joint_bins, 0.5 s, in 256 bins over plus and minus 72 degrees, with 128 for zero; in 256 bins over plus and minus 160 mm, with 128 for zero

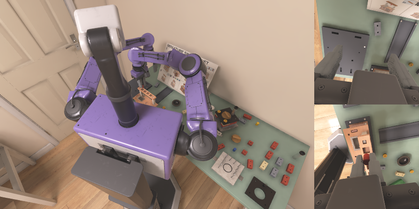R joints 116 -13 68 70 -28 -90 35, 441 149 197, -1 -1 -100, 90 -43 0, 14. L joints 109 15 51 53 -27 -91 28, 653 176 165, 1 0 -100, -42 -91 0, 94. Torso joints 800. Base. Camera -181 -202 865, 58 24 -78, 33 -94 -5

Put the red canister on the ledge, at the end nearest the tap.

127 127 126 128 127 131 127 1 128 128 128 128 128 128 128 255 128 128 128 128
